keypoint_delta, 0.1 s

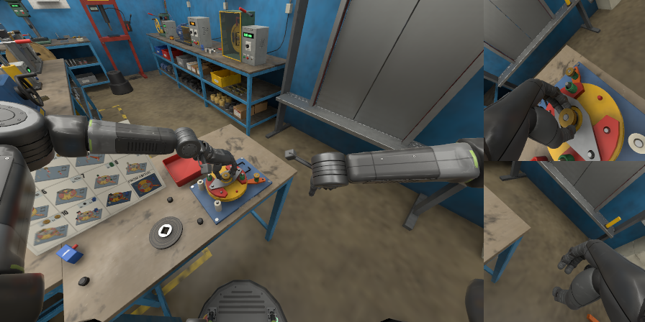R 252 466 326, 0 100 0, 67 0 75, 31, tips 15 24 124, 24 70 126, 6 70 125, -10 40 66, -21 39 60. L -63 487 405, -1 100 1, -87 0 -49, 26, tips 15 -26 124, 23 -67 126, 5 -67 126, -10 -41 57, -21 -41 52. Base. Head 0 45. Camera 579, 0 71 70, 100 0 0

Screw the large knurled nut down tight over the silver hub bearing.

R499500500497500497503500504t499500500i500500500m500500500r500500500l501500499 L499500501511500512491500484t500488497i499506498m500508498r500500500l500500500
